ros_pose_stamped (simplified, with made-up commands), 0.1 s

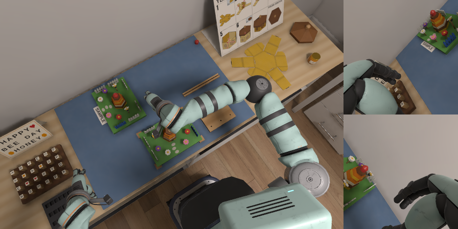R 558 14 246, 24 -10 -96, 96 16 23, 38, tips 13 14 105, 20 64 106, 5 65 106. L 418 353 251, 0 0 -100, -100 0 0, 81, tips 13 10 103, 18 -89 104, 3 -89 105. Base. Camera 236 129 1098, 27 -17 -95, -52 -85 0
right_pose: {position: {x: 0.5575, y: 0.0135, z: 0.2460}, orientation: {x: 0.648, y: 0.749, z: 0.042, w: 0.126}}
right_gripper: {position: 0.0377}
right_thumb: {thumb_x: 0.0127, thumb_y: 0.0143, thumb_z: 0.1046}
right_index: {index_x: 0.0196, index_y: 0.0644, index_z: 0.1056}
right_middle: {middle_x: 0.0054, middle_y: 0.0648, middle_z: 0.1056}
left_pose: {position: {x: 0.4179, y: 0.3529, z: 0.2509}, orientation: {x: 0.708, y: -0.706, z: 0.000, w: 0.001}}
left_gripper: {position: 0.0806}
left_thumb: {thumb_x: 0.0127, thumb_y: 0.0103, thumb_z: 0.1033}
left_index: {index_x: 0.0178, index_y: -0.0890, index_z: 0.1043}
left_middle: {middle_x: 0.0034, middle_y: -0.0895, middle_z: 0.1053}
base: {forward: 0.0000, left: 0.0000, turn_left: 0.000}

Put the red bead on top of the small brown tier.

right_pose: {position: {x: 0.5592, y: 0.0134, z: 0.2453}, orientation: {x: 0.648, y: 0.750, z: 0.042, w: 0.127}}
right_gripper: {position: 0.0378}
right_thumb: {thumb_x: 0.0129, thumb_y: 0.0146, thumb_z: 0.1046}
right_middle: {middle_x: 0.0054, middle_y: 0.0650, middle_z: 0.1058}
left_pose: {position: {x: 0.4208, y: 0.3517, z: 0.2505}, orientation: {x: 0.708, y: -0.706, z: 0.000, w: 0.001}}
base: {forward: 0.0397, left: -0.0279, turn_left: 0.000}
